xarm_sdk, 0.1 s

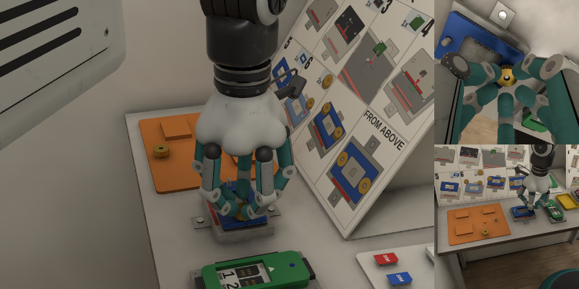R 442 -73 54, 0 0 -100, -97 -22 0, 21, tips 0 -22 144, 22 -8 145, 10 15 143, -10 11 142, -15 -7 143. Camera -45 -233 427, 81 31 -50, 36 -93 -1
arm.set_servo_cartesian([442.4, -73.2, 54.0, 179.9, -0.1, -77.1])
arm.set_gripper_position(110)
arm.move_thumb(0.0, -22.1, 144.2)
arm.move_index(22.2, -7.7, 145.5)
arm.move_middle(9.6, 14.7, 143.4)
arm.move_ring(-9.8, 11.5, 142.5)
arm.move_little(-15.5, -7.3, 142.9)

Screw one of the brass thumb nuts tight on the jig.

arm.set_servo_cartesian([452.5, -60.2, 67.4, 179.9, -0.1, -73.6])
arm.set_gripper_position(136)
arm.move_thumb(0.0, -23.1, 144.2)
arm.move_index(23.2, -7.7, 145.5)
arm.move_middle(12.6, 17.7, 144.4)
arm.move_ring(-12.7, 16.5, 143.5)
arm.move_little(-19.5, -7.2, 143.9)
